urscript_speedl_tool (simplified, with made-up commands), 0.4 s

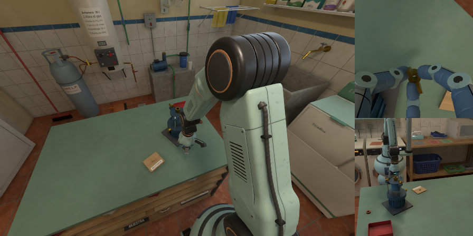R 51 649 394, 0 100 0, -90 0 -44, 12, tips 0 -14 145, 13 7 147, -13 6 146. Base. Camera 1573, 0 71 70, 100 0 0

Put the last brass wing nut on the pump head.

speedl(in_tool([-0.067, -0.002, -0.252, 0.00, 0.00, -0.09]), a=5)
rq_move(255)
set_thumb([0.000, 0.000, 0.000])
set_index([0.000, 0.000, 0.000])
set_middle([0.001, 0.003, 0.001])
set_base([0.000, 0.000, 0.000])
